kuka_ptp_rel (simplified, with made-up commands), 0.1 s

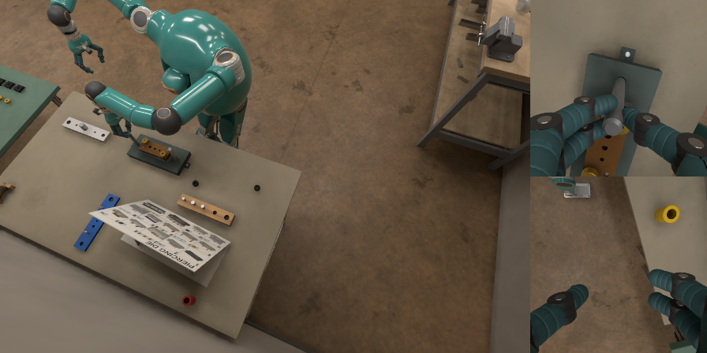R joints 68 116 -43 131 116 -87 39, 294 -372 1068, 1 0 -100, 100 0 1, 53, tips 0 -36 145, 12 34 146, -12 34 146. L joints 105 28 -73 90 -87 92 -71, 436 -42 995, 5 4 -100, -90 -42 -7, 2, tips 0 10 144, 12 -9 145, -12 -10 146. Torso joints 472. Base. Camera 579 846 1983, -31 -26 -92, -61 79 -2

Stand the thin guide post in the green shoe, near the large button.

R: GRIP(53.2)
L: PTP_REL {A1 0.01, A2 -0.36, A3 -0.32, A4 -0.30, A5 -0.12, A6 0.18, A7 0.02}
L: GRIP(0.0)
